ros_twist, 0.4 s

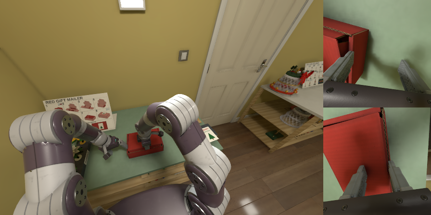R 399 -12 97, 16 0 -99, -99 -1 -16, 47. L 418 167 68, 10 -29 -95, -1 96 -29, 94. Base. Camera 22 -20 721, 73 -18 -66, -23 -97 0

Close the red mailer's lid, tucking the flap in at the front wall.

right_twist: {linear: {x: -0.015, y: 0.000, z: -0.042}, angular: {x: -0.01, y: 0.05, z: -0.02}}
right_gripper: {position: 0.046}
left_twist: {linear: {x: 0.000, y: 0.000, z: 0.000}, angular: {x: 0.00, y: 0.00, z: 0.00}}
left_gripper: {position: 0.094}
cmd_vel: {linear: {x: 0.000, y: 0.000}, angular: {z: 0.000}}
